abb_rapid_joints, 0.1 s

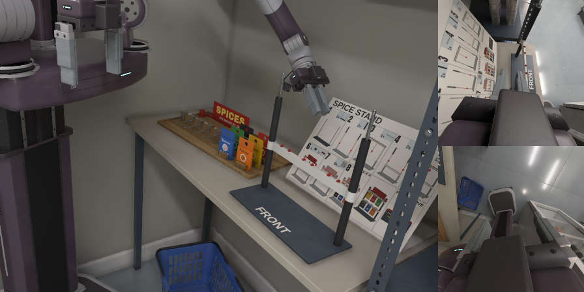R joints 0 -5 2 136 1 46 0, 298 -185 417, 0 1 -100, 0 -100 -1, 94. L joints 35 46 27 67 -109 -51 55, 588 357 281, 60 -48 -64, -61 -79 3, 21. Torso joints 860. Base. Camera 795 -683 601, -40 82 -41, 88 47 10
T_ROB_R: MoveAbsJ [-0.2,-4.6,1.8,136.0,0.6,46.4,-0.2], vmax, fine, tool0;
T_ROB_R: g_MoveTo 94.0;
T_ROB_L: MoveAbsJ [34.9,46.0,26.5,66.7,-109.1,-51.2,55.4], vmax, fine, tool0;
T_ROB_L: g_MoveTo 21.1;
Set_torso [859.6];
Set_base [0.0,0.0,0.0];

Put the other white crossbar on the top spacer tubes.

T_ROB_R: MoveAbsJ [-0.2,-4.5,1.8,136.0,0.6,46.4,-0.1], vmax, fine, tool0;
T_ROB_L: MoveAbsJ [40.6,45.0,27.7,69.3,-112.9,-52.3,53.1], vmax, fine, tool0;
Set_base [0.1,-0.1,0.0];
